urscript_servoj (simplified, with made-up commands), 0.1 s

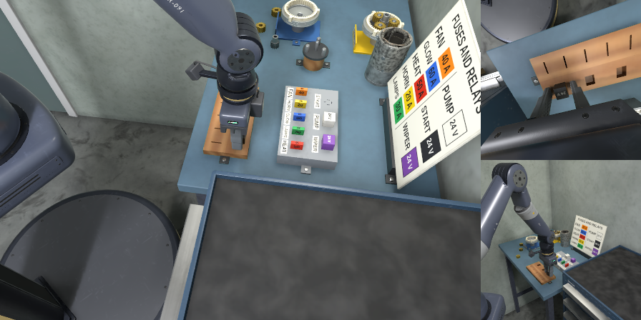R joints 38 53 92 0 35 19, 406 -275 32, 0 0 -100, 84 54 0, 39. Torso joints 494. Base. Camera 86 -571 605, 40 37 -84, 66 -75 -1
servoj([0.6711, 0.9239, 1.6010, -0.0029, 0.6177, 0.3361])
rq_move(166)
set_torso([0.494])
set_base([0.000, 0.000, 0.0000])

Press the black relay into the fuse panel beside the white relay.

servoj([0.6707, 0.9227, 1.6023, -0.0033, 0.6184, 0.3368])
rq_move(255)
